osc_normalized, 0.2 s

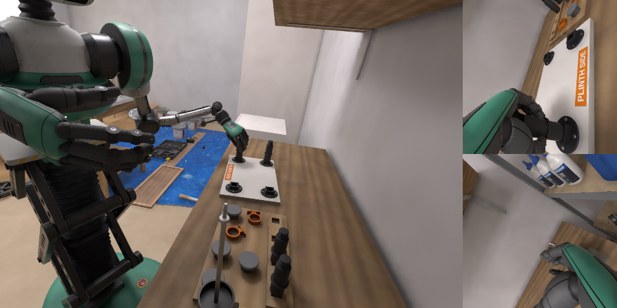R 457 -55 410, 17 99 -2, 91 -16 -39, 96, tips 15 -12 123, 21 106 124, 4 106 125, -13 107 122, -28 104 102. L 220 624 84, 28 30 -91, -93 33 -18, 26, tips 7 -29 122, 21 -69 125, 4 -72 127, -12 -62 121, -28 -65 109. Base. Camera 748 -215 503, -51 75 -42, 80 59 9

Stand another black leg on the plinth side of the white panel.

[0.000, 0.000, 0.000, 0.000, 0.000, 0.000, -1.00, 0.000, 0.000, 0.000, 0.000, 0.000, 0.000, 0.000, 0.000, 0.000, 0.000, 0.000, 0.000, 0.000, 0.000, 0.000, 0.005, 0.001, 0.037, 0.000, 0.000, 0.000, 0.34, 0.000, 0.017, 0.000, -0.001, -0.015, 0.002, 0.000, -0.014, -0.002, 0.000, -0.007, 0.000, 0.000, -0.016, 0.000, 0.000, 0.000, 0.000]
